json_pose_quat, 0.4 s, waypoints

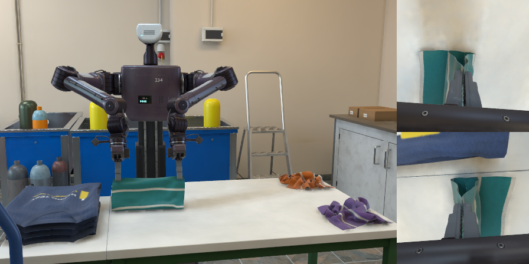R 576 -156 916, 32 0 -95, -95 0 -32, 2. L 582 82 915, 32 0 -95, 95 0 32, 2. Base. Camera 2176 -100 1349, -97 16 -16, 16 99 0
{"right": {"position": [0.576, -0.156, 0.916], "rotation": [0.114, -0.697, 0.698, -0.117], "gripper": 0.002}, "left": {"position": [0.582, 0.082, 0.915], "rotation": [0.113, 0.699, 0.697, 0.115], "gripper": 0.002}, "base": [0.000, 0.000, 0.000]}

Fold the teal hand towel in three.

{"right": {"position": [0.551, -0.157, 0.891], "rotation": [0.152, -0.689, 0.692, -0.152], "gripper": 0.000}, "left": {"position": [0.557, 0.081, 0.890], "rotation": [0.154, 0.691, 0.690, 0.153], "gripper": 0.000}}
